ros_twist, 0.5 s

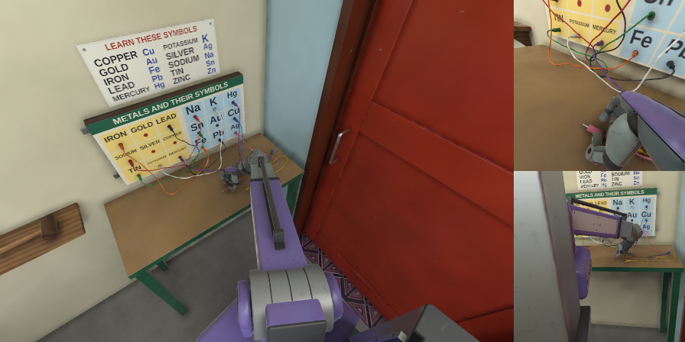R 579 -239 12, -7 44 -90, 100 1 -7, 7, tips 17 29 104, 18 66 105, 6 36 87, -9 31 78, -18 32 70. Base. Camera 13 115 855, 48 -46 -74, -69 -72 0

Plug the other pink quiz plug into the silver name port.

twist: {linear: {x: -0.002, y: 0.002, z: -0.038}, angular: {x: 0.00, y: 0.00, z: -0.17}}
gripper: {position: 0.005}
thumb: {thumb_x: 0.000, thumb_y: 0.004, thumb_z: -0.001}
index: {index_x: 0.000, index_y: -0.004, index_z: 0.001}
middle: {middle_x: 0.000, middle_y: 0.000, middle_z: 0.000}
ring: {ring_x: 0.000, ring_y: 0.000, ring_z: 0.000}
little: {little_x: 0.000, little_y: 0.000, little_z: 0.000}
cmd_vel: {linear: {x: 0.000, y: 0.000}, angular: {z: 0.000}}
